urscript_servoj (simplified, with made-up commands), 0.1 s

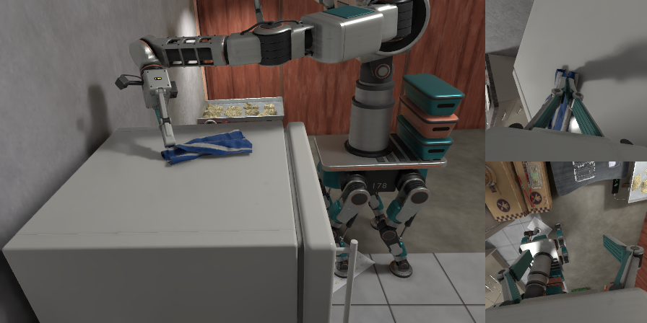R joints 136 52 -100 108 -106 132 -171, 467 -300 1048, -15 0 -99, 0 -100 0, 144. L joints 97 27 -82 35 98 -144 -93, 696 581 890, -27 66 -70, 39 -59 -71, 2. Torso joints 192. Camera 442 1355 1238, 8 -88 -47, -100 -6 -7
right: servoj([2.3650, 0.9094, -1.7450, 1.8863, -1.8505, 2.3034, -2.9764])
right: rq_move(0)
left: servoj([1.6868, 0.4650, -1.4233, 0.6117, 1.7159, -2.5195, -1.6168])
left: rq_move(251)
set_torso([0.192])

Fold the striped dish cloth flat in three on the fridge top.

right: servoj([2.3646, 0.9104, -1.7445, 1.8870, -1.8498, 2.3032, -2.9760])
left: servoj([1.6675, 0.4511, -1.4234, 0.5950, 1.6808, -2.4722, -1.6405])
left: rq_move(233)
